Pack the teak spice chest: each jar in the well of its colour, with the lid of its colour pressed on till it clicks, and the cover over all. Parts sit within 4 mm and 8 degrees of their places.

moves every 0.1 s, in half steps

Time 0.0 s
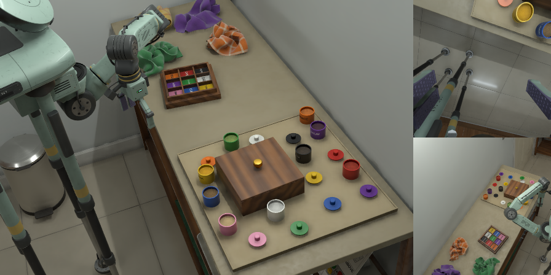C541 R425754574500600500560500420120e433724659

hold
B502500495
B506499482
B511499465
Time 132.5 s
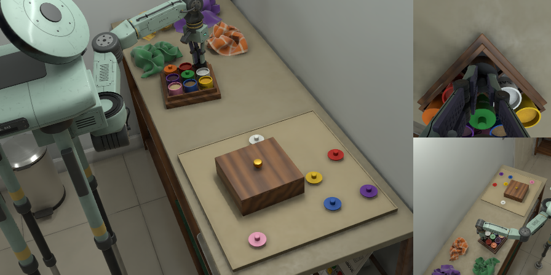C541 R464799716500600501581500442014e390748664

R500520500
R500506500
R500498500
hold
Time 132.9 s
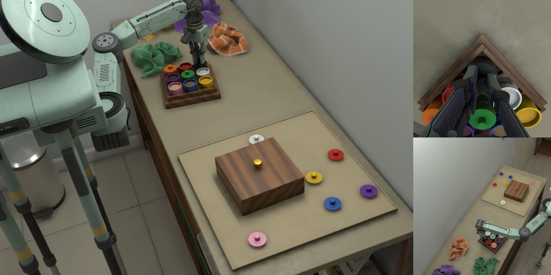C541 R464799716500600500581500442014e390748664

R500498500
hold
hold
R500498500500500500516
hold
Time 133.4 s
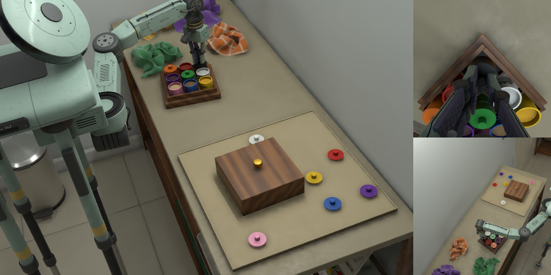C541 R464799716500600500582500442015e390748664

hold
hold
hold
hold
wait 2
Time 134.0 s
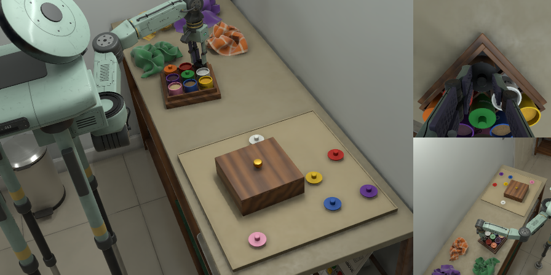C541 R464799716500600500582500442030e390748664

R500484500500500500503
R503464494
R517448470
R531442444e505462491
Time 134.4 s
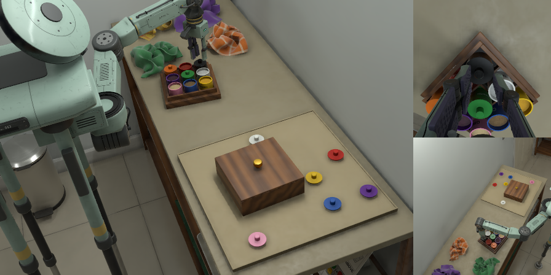C541 R465792713500600500582500442033e391745664

R542456426e505466491
R548474414e507478493
R553492407e511486496
R553498407e517488497
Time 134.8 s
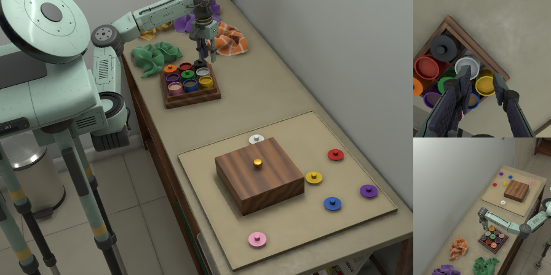C541 R475785695500600501582501442033e393739662

R553500407e521490497
R551500409e527492498
R551500409e533494499
R553500405e539494498
